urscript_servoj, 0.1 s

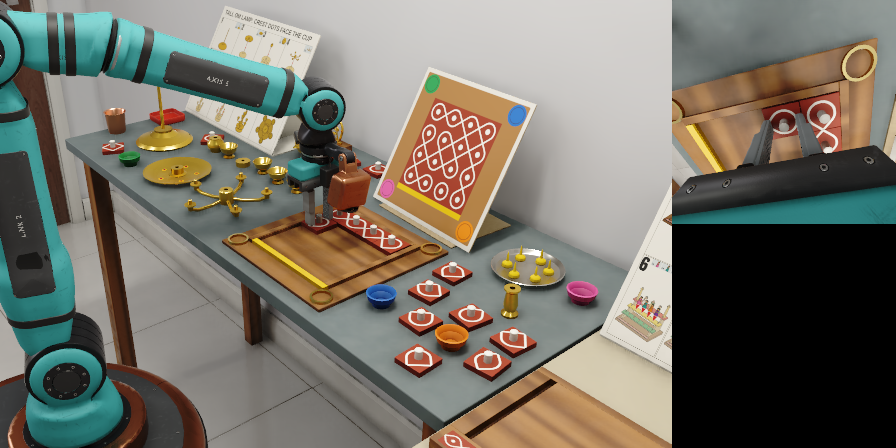R joints 11 -7 118 0 69 71, 553 -96 32, 0 0 -100, 99 14 0, 32. Camera -83 -1249 703, 45 76 -46, 86 -51 0
servoj([0.1942, -0.1227, 2.0673, 0.0025, 1.1957, 1.2361])
rq_move(180)

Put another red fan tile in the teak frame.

servoj([0.2037, -0.1264, 2.0329, 0.0026, 1.2334, 1.2268])
